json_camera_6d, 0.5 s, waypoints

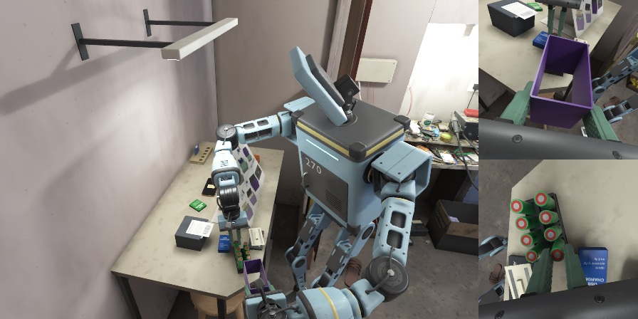R -14 330 1130, 12 93 35, -98 16 -8, 17. L 58 406 895, -16 -5 99, 98 -10 16, 59. Base. Camera 973, -1 -84 -55
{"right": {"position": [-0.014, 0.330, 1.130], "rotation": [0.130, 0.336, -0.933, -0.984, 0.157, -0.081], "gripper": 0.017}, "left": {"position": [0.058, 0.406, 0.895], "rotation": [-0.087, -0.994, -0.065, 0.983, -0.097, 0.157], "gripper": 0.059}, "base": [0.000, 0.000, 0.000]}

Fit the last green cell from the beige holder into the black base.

{"right": {"position": [-0.007, 0.333, 1.131], "rotation": [0.143, 0.356, -0.923, -0.988, 0.108, -0.111], "gripper": 0.009}, "left": {"position": [0.058, 0.406, 0.895], "rotation": [-0.083, -0.994, -0.065, 0.984, -0.092, 0.151], "gripper": 0.050}, "base": [0.000, 0.000, 0.001]}
